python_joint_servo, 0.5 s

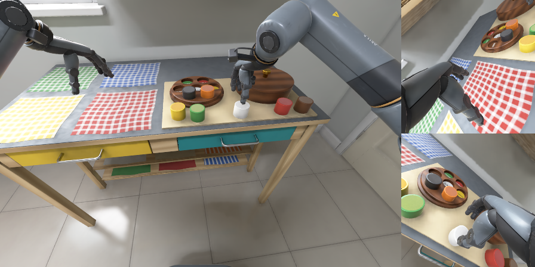R joints 67 60 -36 98 -115 88 -142, 591 -126 869, 0 0 -100, 99 12 0, 57, tips 17 10 124, 27 84 125, 6 84 125, -13 40 66. L joints 44 69 -9 102 80 -89 8, 601 331 905, 0 0 -100, -91 42 0, 96, tips 17 13 122, 29 -106 123, 6 -107 125, -18 -107 121. Torso joints 388. Base. Head 0 45. Camera 131 0 1146, 71 0 -71, 0 -100 0
right.servo_j([1.177, 1.049, -0.634, 1.713, -2.002, 1.529, -2.480])
right.gripper.move(0.057)
right.move_thumb(0.017, 0.010, 0.124)
right.move_index(0.027, 0.084, 0.125)
right.move_middle(0.006, 0.084, 0.125)
right.move_ring(-0.013, 0.040, 0.066)
left.servo_j([0.776, 1.205, -0.153, 1.788, 1.398, -1.547, 0.131])
left.gripper.move(0.096)
left.move_thumb(0.017, 0.013, 0.122)
left.move_index(0.029, -0.106, 0.123)
left.move_middle(0.006, -0.107, 0.125)
left.move_ring(-0.018, -0.107, 0.121)
torso.move(0.388)
base.move(0.000, 0.000, 0.000)
head.move(-0.002, 0.786)

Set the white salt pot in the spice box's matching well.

right.servo_j([1.069, 1.108, -0.640, 1.799, -2.012, 1.457, -2.456])
right.gripper.move(0.058)
left.servo_j([0.776, 1.206, -0.152, 1.789, 1.398, -1.547, 0.132])
head.move(0.000, 0.785)
